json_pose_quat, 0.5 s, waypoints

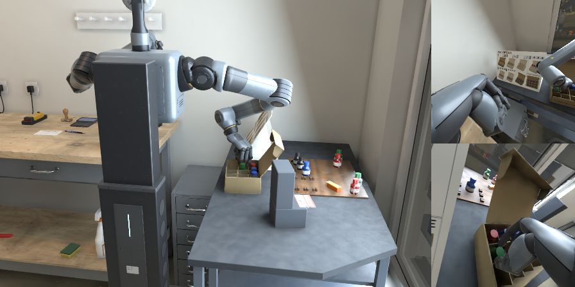R 288 -355 73, 0 0 -100, -60 -80 0, 12, tips 16 26 123, 25 63 125, 6 45 63, -13 42 57. L 420 -18 396, -26 -19 -95, -78 62 9, 0, tips 24 -44 80, 23 -47 124, 6 -44 75, -13 -40 67. Base. Camera -1327 -502 723, 93 16 -33, 17 -99 0
{"right": {"position": [0.288, -0.355, 0.073], "rotation": [0.001, -0.948, 0.319, 0.001], "gripper": 0.012, "thumb": [0.016, 0.026, 0.123], "index": [0.025, 0.063, 0.125], "middle": [0.006, 0.045, 0.063], "ring": [-0.013, 0.042, 0.057]}, "left": {"position": [0.420, -0.018, 0.396], "rotation": [0.161, 0.436, -0.885, 0.027], "gripper": 0.000, "thumb": [0.024, -0.044, 0.080], "index": [0.023, -0.047, 0.124], "middle": [0.006, -0.044, 0.075], "ring": [-0.013, -0.040, 0.067]}, "base": [0.000, 0.000, 0.000]}

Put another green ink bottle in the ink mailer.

{"right": {"position": [0.287, -0.413, 0.223], "rotation": [0.038, -0.947, 0.316, -0.047], "gripper": 0.022, "thumb": [0.017, 0.020, 0.123], "index": [0.026, 0.072, 0.125], "middle": [0.006, 0.044, 0.073], "ring": [-0.013, 0.040, 0.066]}, "left": {"thumb": [0.023, -0.044, 0.081], "index": [0.023, -0.048, 0.124]}}
